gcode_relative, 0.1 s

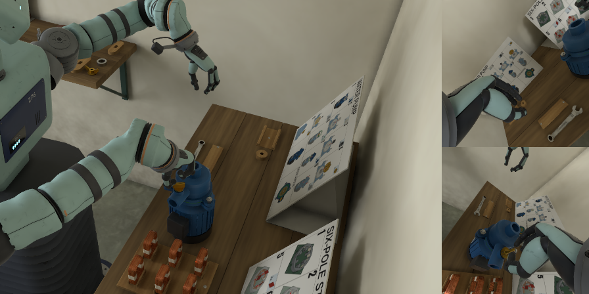R 514 -75 229, 0 -1 -100, 53 85 -1, 7, tips 15 25 90, 15 54 92, 5 36 62. L 481 235 267, 0 1 -100, -99 14 0, 16, tips 13 -25 105, 18 -53 105, 3 -54 105. Base. Camera 702 -716 938, -12 74 -67, 97 23 8

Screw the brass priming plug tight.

T1 G91 G1 X-0.1 Y0.7 Z-0.3 A0.0 B0.1 C10.4 S7.3
T2 G91 G1 X0.0 Y0.0 Z0.0 A0.0 B0.0 C0.0 S15.7
